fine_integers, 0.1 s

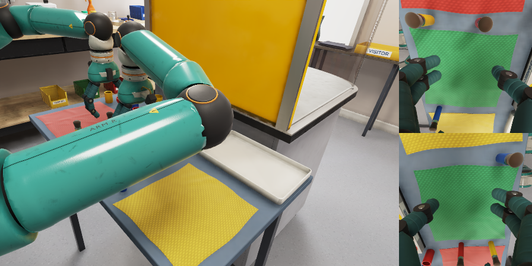R 477 -33 125, 0 0 -100, -100 6 0, 72, tips 0 -46 146, 12 43 147, -12 43 147. L 489 146 123, -1 0 -100, 100 -5 -1, 70, tips 0 45 146, 12 -42 146, -12 -42 146. Base. Camera 155 -536 470, 65 57 -50, 69 -72 7
47734,-3326,12467,21483,-22842,16,7179,0,-4573,14556,1152,4315,14663,-1151,4316,14663,48941,14623,12262,-22799,-21587,143,7014,0,4538,14566,1151,-4186,14649,-1152,-4186,14649,0,0,0

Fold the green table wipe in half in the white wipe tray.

47743,-3332,11254,21455,-22873,20,6536,0,-4270,14556,1152,3816,14663,-1152,3816,14663,48892,14611,11130,-22806,-21600,148,6486,0,4237,14566,1152,-3834,14649,-1152,-3834,14649,0,-1,0
